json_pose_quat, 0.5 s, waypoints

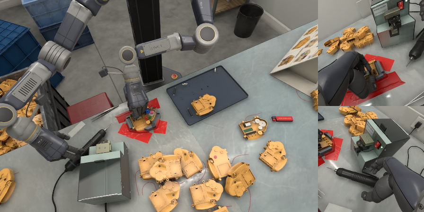R 562 -435 82, -23 20 -95, 85 51 -10, 60, tips 15 10 124, 23 84 125, 6 85 125, -10 40 66, -21 39 60. L 477 -204 35, 14 -23 -96, -98 -18 -10, 4, tips 17 -33 107, 18 -61 108, 6 -43 74, -10 -40 66, -21 -39 59. Base. Camera 883 -178 738, -50 11 -86, 28 96 -4
{"right": {"position": [0.562, -0.435, 0.082], "rotation": [0.153, -0.494, -0.855, -0.028], "gripper": 0.060, "thumb": [0.015, 0.010, 0.124], "index": [0.023, 0.084, 0.125], "middle": [0.006, 0.085, 0.125], "ring": [-0.010, 0.040, 0.066], "little": [-0.021, 0.039, 0.060]}, "left": {"position": [0.477, -0.204, 0.035], "rotation": [0.045, 0.756, -0.640, 0.130], "gripper": 0.004, "thumb": [0.017, -0.033, 0.107], "index": [0.018, -0.061, 0.108], "middle": [0.006, -0.043, 0.074], "ring": [-0.010, -0.040, 0.066], "little": [-0.021, -0.039, 0.059]}, "base": [0.000, 0.000, 0.000]}

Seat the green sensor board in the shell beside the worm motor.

{"right": {"index": [0.024, 0.085, 0.125], "little": [-0.021, 0.040, 0.059]}, "left": {"position": [0.478, -0.206, 0.025], "rotation": [0.044, 0.756, -0.640, 0.130], "gripper": 0.000, "thumb": [0.017, -0.037, 0.107], "index": [0.019, -0.052, 0.108], "middle": [0.006, -0.044, 0.075], "ring": [-0.010, -0.040, 0.065], "little": [-0.021, -0.039, 0.060]}}
